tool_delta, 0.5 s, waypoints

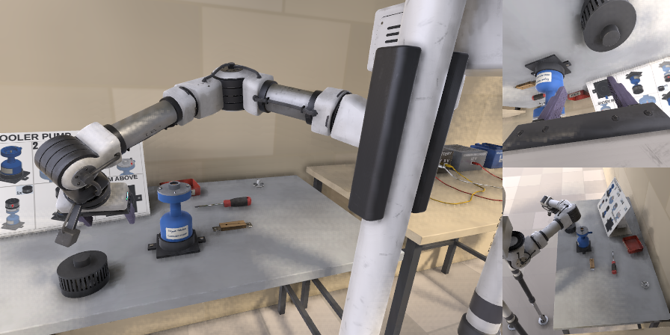R -296 298 530, -13 77 63, -98 0 -20, 76. Base. Camera 441, 1 31 95, 100 -4 0

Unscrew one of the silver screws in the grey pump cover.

R429447494526557555439 B500500500
